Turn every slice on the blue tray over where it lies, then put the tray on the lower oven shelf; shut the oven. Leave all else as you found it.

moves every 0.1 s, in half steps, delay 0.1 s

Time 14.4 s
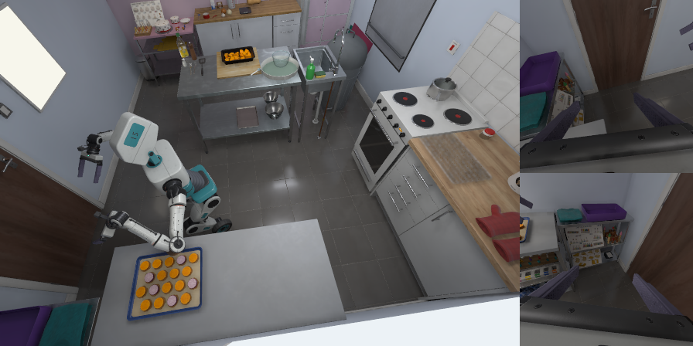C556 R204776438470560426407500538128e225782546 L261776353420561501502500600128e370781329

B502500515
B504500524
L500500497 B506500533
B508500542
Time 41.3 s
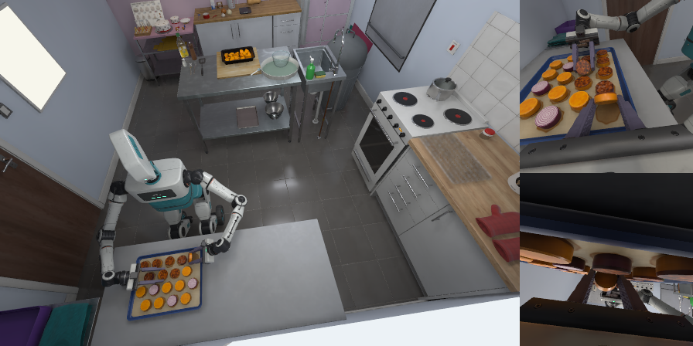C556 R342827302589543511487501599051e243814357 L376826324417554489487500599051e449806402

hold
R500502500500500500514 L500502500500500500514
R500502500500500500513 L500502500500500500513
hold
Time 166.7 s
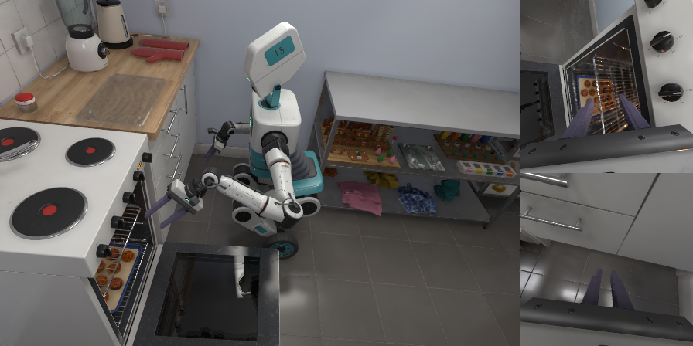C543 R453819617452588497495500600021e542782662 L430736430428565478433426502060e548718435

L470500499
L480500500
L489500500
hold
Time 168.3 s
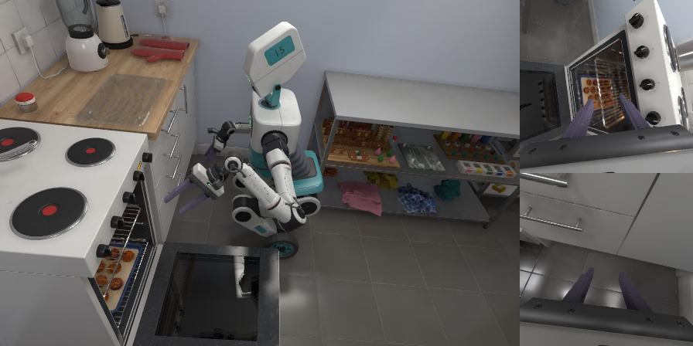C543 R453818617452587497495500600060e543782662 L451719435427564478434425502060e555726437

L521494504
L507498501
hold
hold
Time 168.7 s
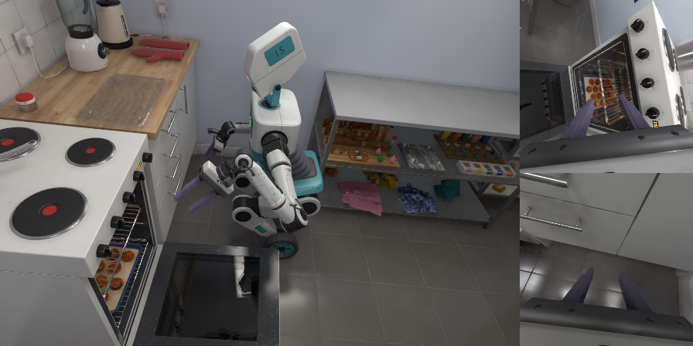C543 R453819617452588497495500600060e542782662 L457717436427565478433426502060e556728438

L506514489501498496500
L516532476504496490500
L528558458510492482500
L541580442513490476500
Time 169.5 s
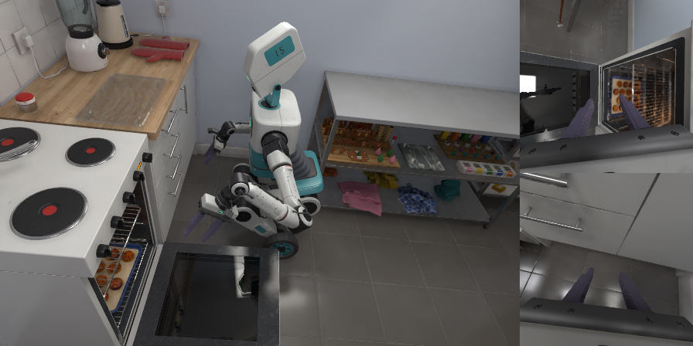C543 R453819617452587497495500600060e542782662 L470743417450585482416448485060e561732440

L562600435511488475500
L569598445510490482500e531518517
L578596459509494492500e548534531
L584594473504496501500e562550548
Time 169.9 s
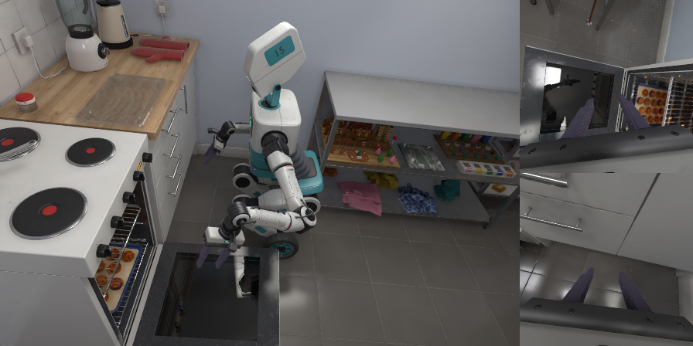C543 R453818617452588497495500600060e542782662 L484765404466593487410464474060e566734442

L589590485501496510500e572562567
L591584492501498516500e572562578
L591582495500500517500
L592584496500500517500
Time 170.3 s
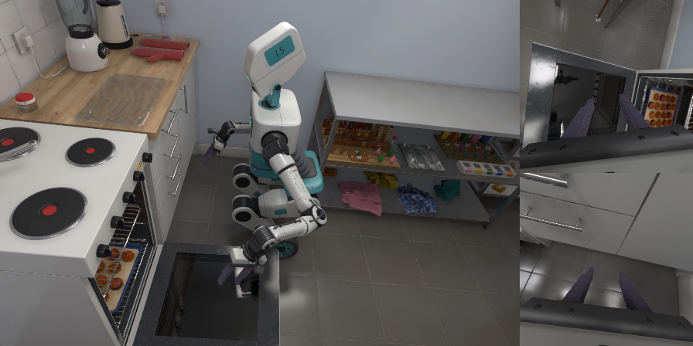C543 R453819617452588497495500600060e543782662 L503784401459590489414457472060e581747456

L593584500501500516500
L593582503500502514500
L593580512497504511500
L596580523496506507500
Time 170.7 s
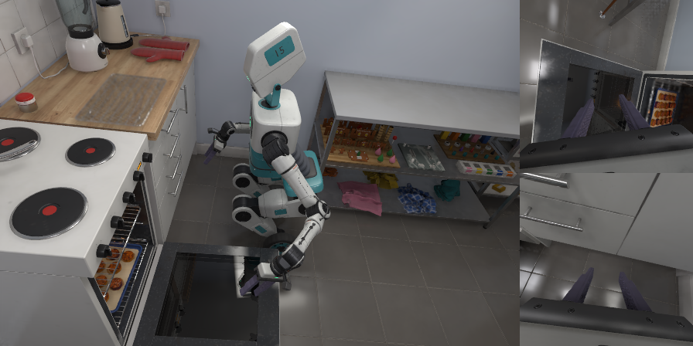C543 R453819617452588497495500600060e542782662 L524802401448585489420447473060e590757474

L596580534493508501500
L596576543490512496500
L595574550490514493500
L595572555490516490500
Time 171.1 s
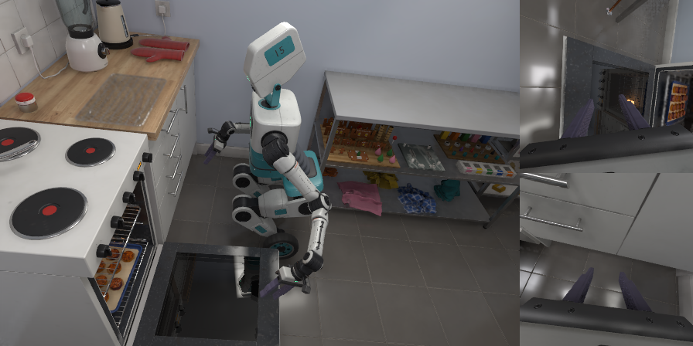C543 R453819617452588497495500600060e542782662 L545819409446584488418445482060e595761489

L595572558490516490500
L592574558490514490500
L589580553490514490500
L583586547490514490500
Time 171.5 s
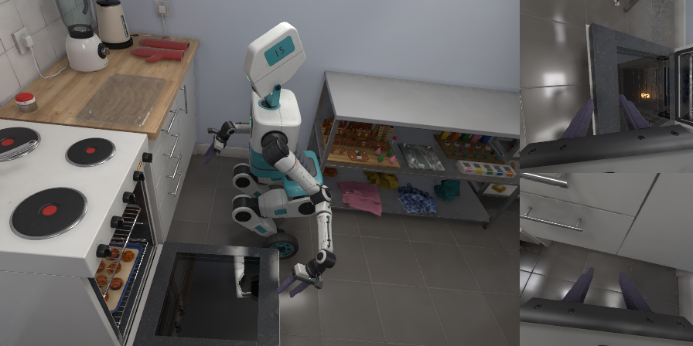C543 R453819617452588497495500600060e542782662 L565835422451586488414450495060e598762503

L566594533494510494500
L551596517497504497500
L531576506497502497500
L516550501
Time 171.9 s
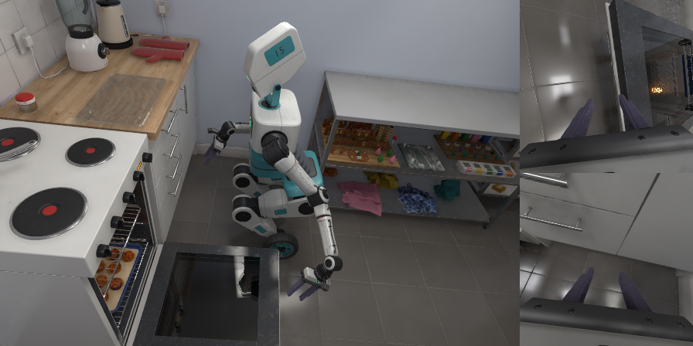C543 R453819617452588497495500600060e542782662 L579855428452587487412452503060e595765504

L506524497
hold
hold
hold
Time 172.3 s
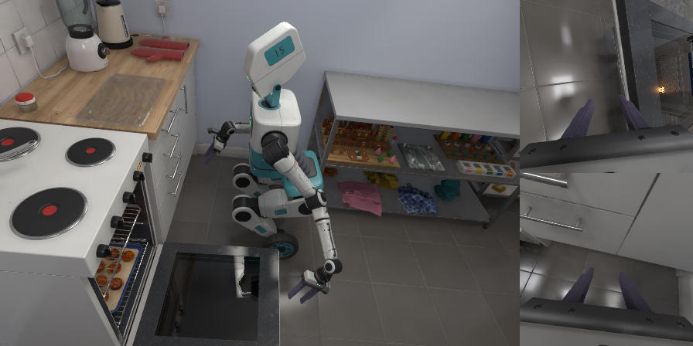C543 R453819617452588497495500600060e542782662 L580860428453587487412453504060e593767501

L484528496
L469558491
L459570487
L463566489
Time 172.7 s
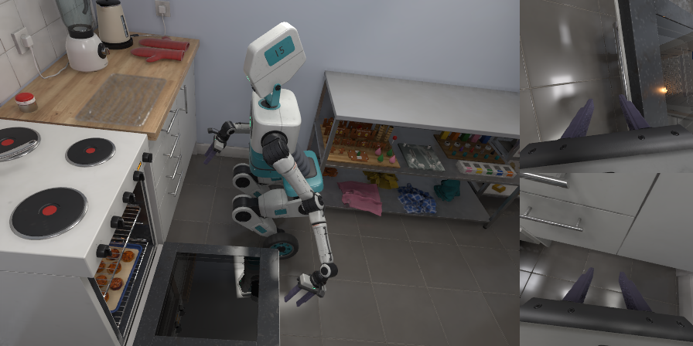C543 R453819617452588497495500600060e542782662 L575868427453587487412453503060e590769498

L469556491
L475542494
L482520496
L487502499
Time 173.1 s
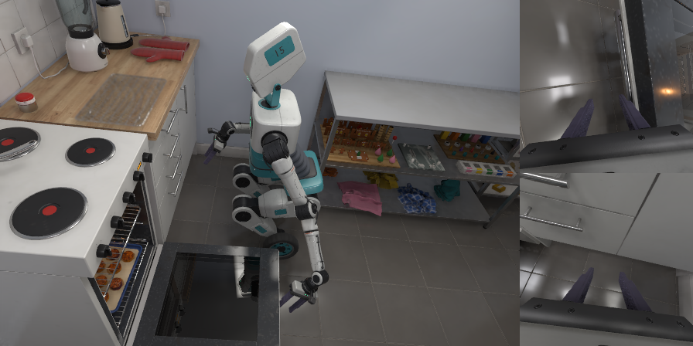C543 R453819617452588497495500600060e542782662 L569879425453587487412453503060e581773490

L493488501501500501500
L496476501501498504500
L493454499499498510500
L489434500499500513500
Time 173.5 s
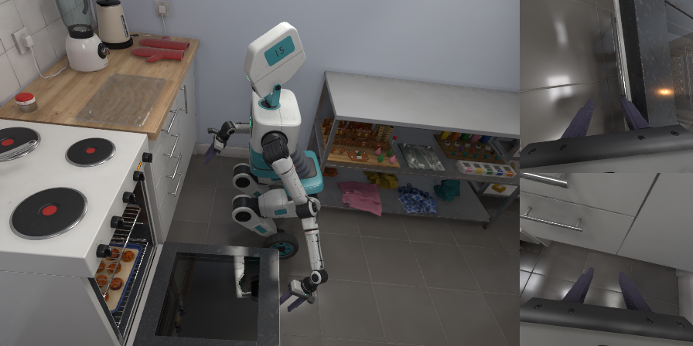C543 R453819617452588497495500600060e542782662 L567875425452586487413451503058e582773492

L477410497499500518500
L470392496500500523500
L465390496500500525500
L460394497499500524500
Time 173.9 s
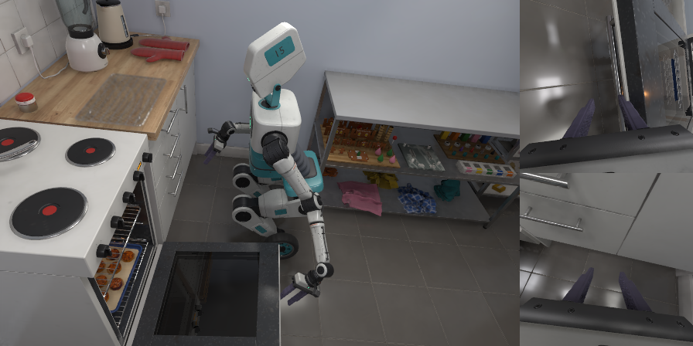C543 R453818617452587497495500600060e542782662 L565859426443581486418443502056e589771500

L462414496499500521500
L466438497499500516500
L473464496
L479478496500502508500
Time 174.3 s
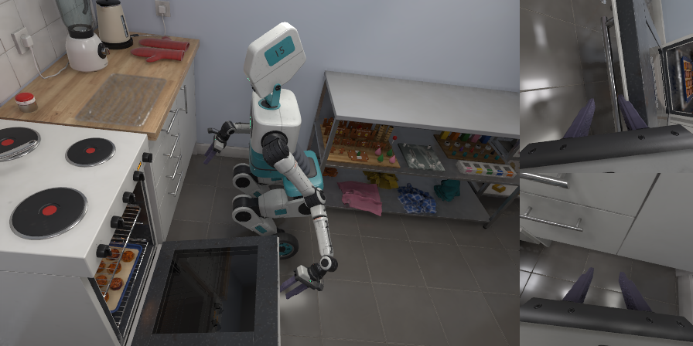C543 R453818617452587497495500600060e542782662 L562845426436576485423436502055e593768505

hold
hold
L476474496499500507500
L469456497499500513500
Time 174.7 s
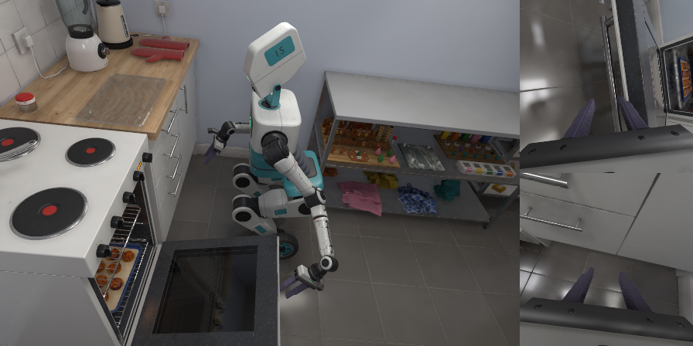C543 R453818617452588497495500600060e542782662 L561844426435575486424435502055e593768505

L456428496499500518500
L443406497499500521500
L432390497499500524500
L426388497499500524500
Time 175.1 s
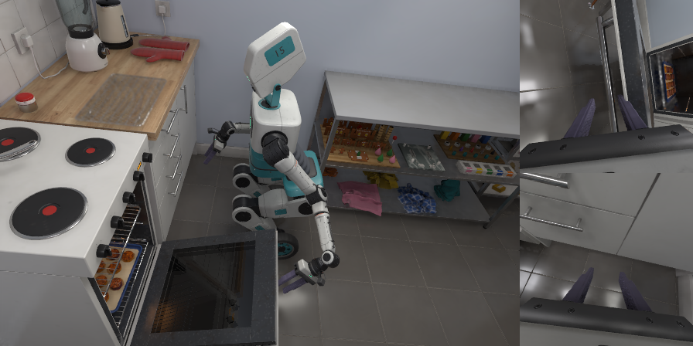C543 R453818617452587497495500600060e542782662 L556830426429568485431428502054e594767508

L424390497
L424392497
L421394497497500503500
L418400497497498500500
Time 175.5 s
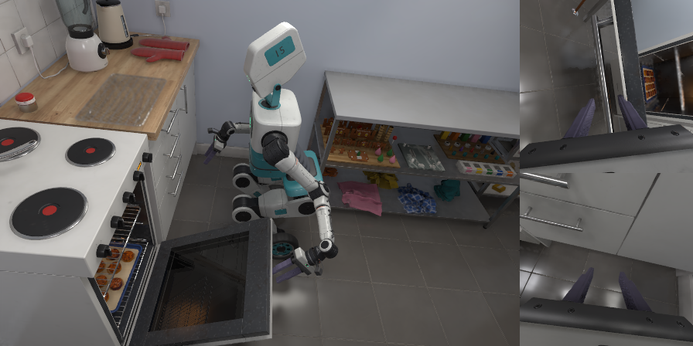C543 R453818617452587497495500600060e542782662 L546809426424563485436423502055e597764511

L414402498
L409406500499500499500
L405410498e502496462
L404414500499500499500e483514449
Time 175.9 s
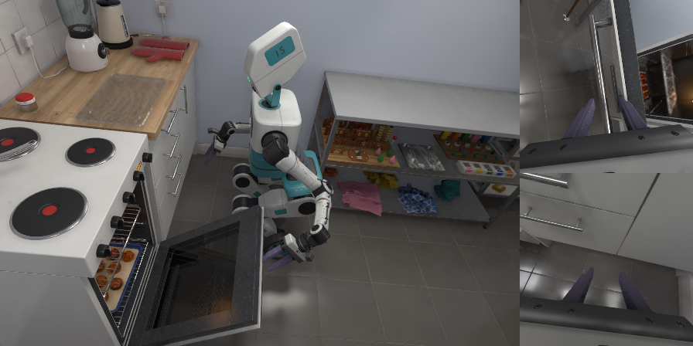C543 R453818617452587497495500600060e542782662 L533789426426565483434425502055e600760510

L404418500499500499500e480516438
L402420501e489500429
L398422503499500501500e489490421
L395426503499500501500
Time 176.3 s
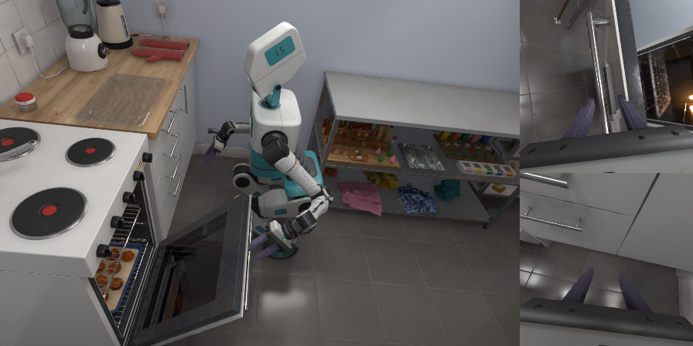C543 R453818617452587497495500600060e542782662 L517772427427566482433426502056e598761500

L395432503499500501500
L393436503
L391440504499500501500
L391444504
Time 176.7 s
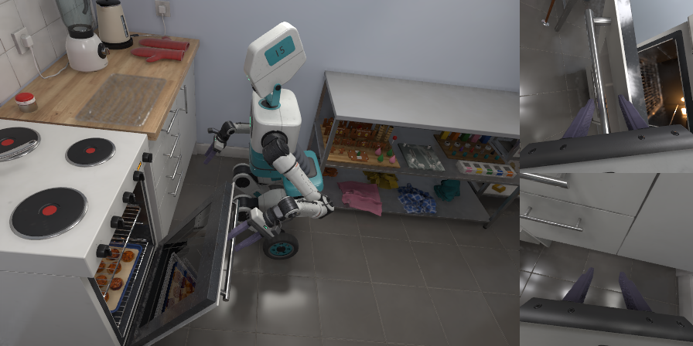C543 R453818617452587497495500600060e542782662 L498758427427566481433426502057e595757482

L391450504499500501500
L390454505
L388458504499500501500
L388462504
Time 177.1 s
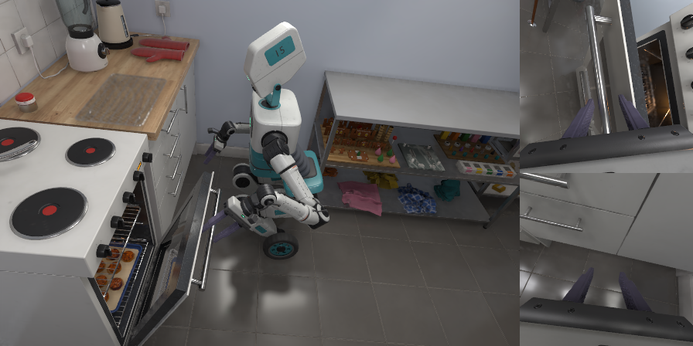C543 R453818617452587497495500600060e542782662 L476747428427565480433426502058e585749461

L390466505500500500500
L390470505e422430431
L390476505e425426442
L391480504499500501500e422430453
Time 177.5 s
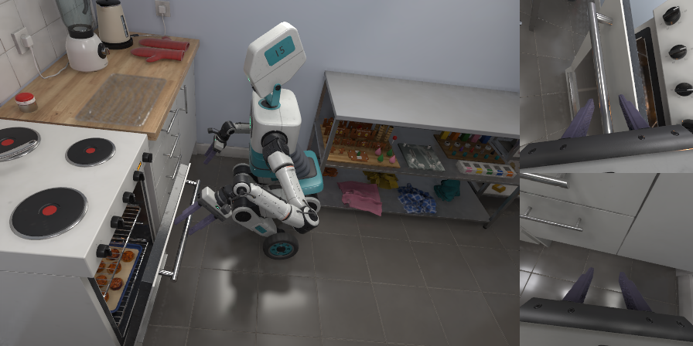C543 R453818617452587497495500600060e542782662 L454739429427565479433426502059e569737444

L400486504e425436464
L408490504e434436473
L422494504
L435496503
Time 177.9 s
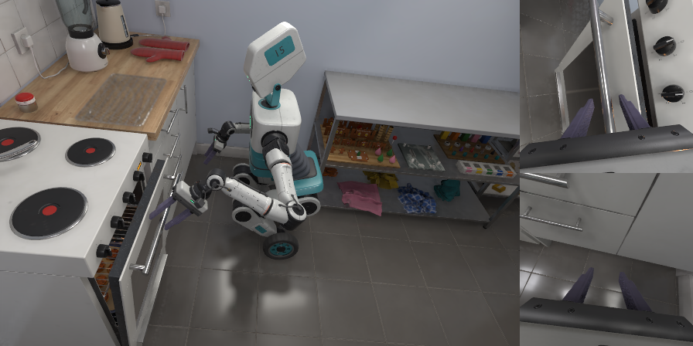C543 R453819617452588497495500600060e543782662 L433736430427565478433426502060e553722436

L449494500499500501500
L460496500
L479498501
L486498500
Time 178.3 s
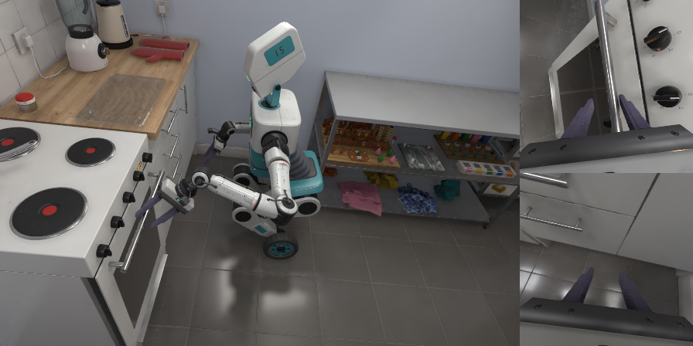C543 R453819617452588497495500600060e542782662 L423735430427565478433426502060e544714434

L492500500
hold
hold
hold
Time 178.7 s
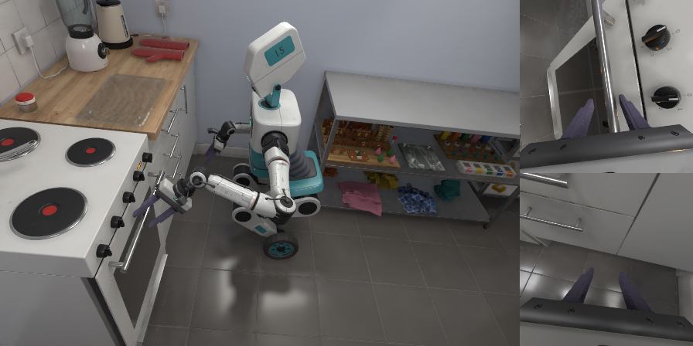C543 R453819617452588497495500600060e542782662 L422735430427565478433426502060e542712434

L511490503
L527478507
L548460514
L566450519
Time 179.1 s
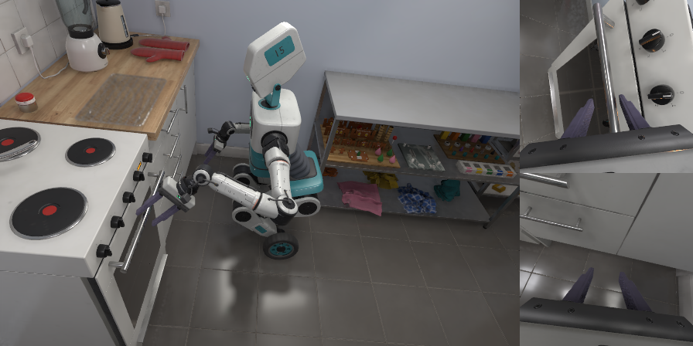C543 R453819617452588497495500600060e542782662 L426732431427565478433426502060e544714434

L581450516
L589458513
L592464510
L588470509
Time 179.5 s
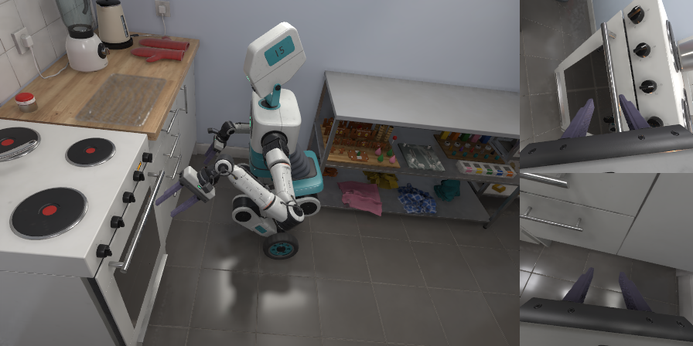C543 R453819617452588497495500600060e542782662 L444722434427564478434425502060e551722435

L568478506
L544486504
L521494501
hold
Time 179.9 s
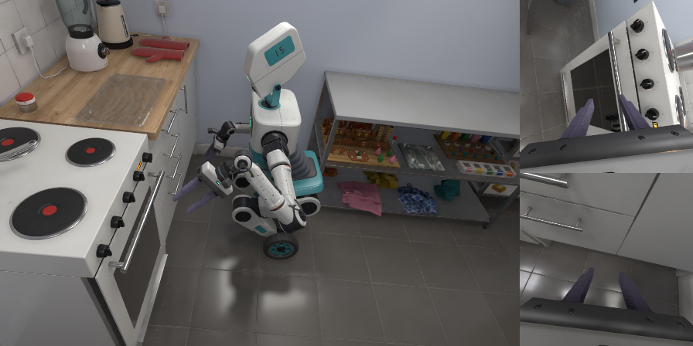C543 R453819617452588497495500600060e542782662 L456717436427564478434425502060e555729438

hold
hold
hold
hold
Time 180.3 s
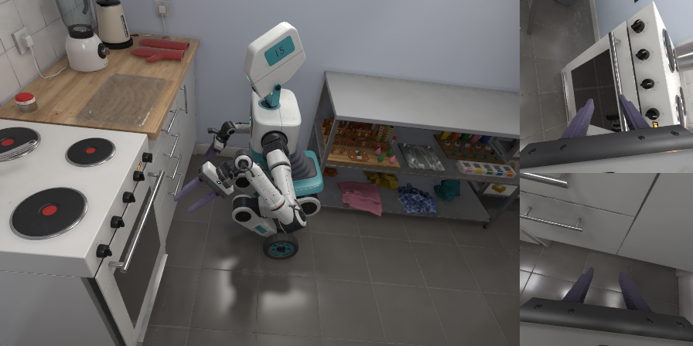C543 R453819617452588497495500600060e542782662 L457717435427565478433425502060e555729438

hold
hold
hold
hold
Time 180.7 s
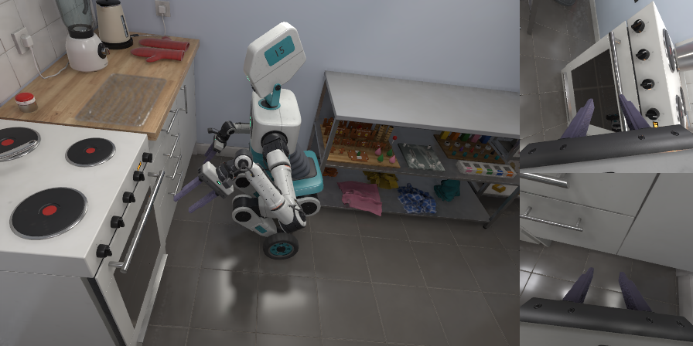C543 R453819617452588497495500600060e542782662 L457717435427565478433426502060e555729438

hold
hold
hold
hold
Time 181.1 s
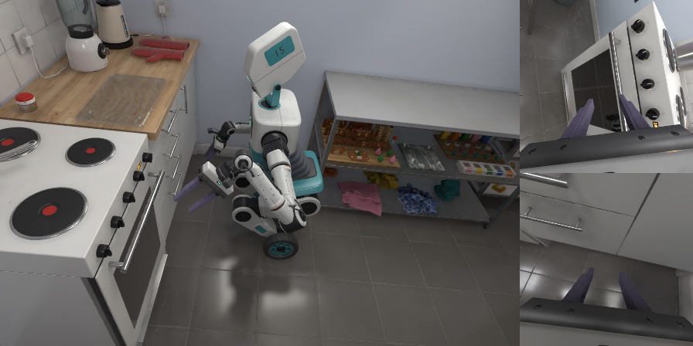C543 R453819617452588497495500600060e542782662 L457717435427565478433426502060e555729438

hold
hold
hold
hold
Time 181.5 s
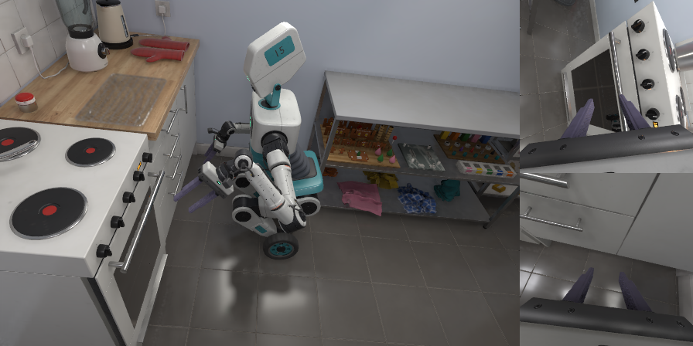C543 R453819617452588497495500600060e542782662 L457717435427565478433426502060e555729438

done
